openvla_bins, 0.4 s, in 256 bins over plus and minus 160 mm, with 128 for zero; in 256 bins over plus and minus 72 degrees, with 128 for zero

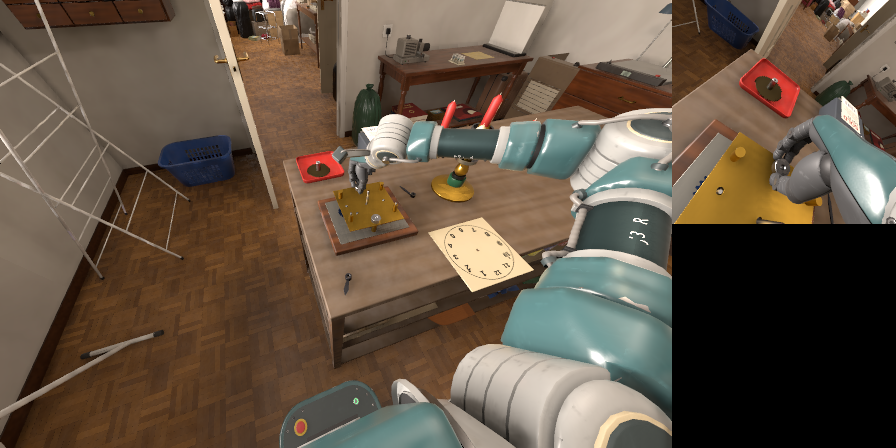R 64 -110 646, 0 64 77, -29 -73 62, 17, tips 15 30 125, 24 60 125, 7 64 125, -10 43 56, -22 42 51. Base. Head -20 50. Camera 1356, 0 -64 -77

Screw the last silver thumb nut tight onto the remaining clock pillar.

129 127 129 128 177 186 4 128 128 128 128 128 128 128 128 128 128 128 128 128 128 128 128 128 128 128 128
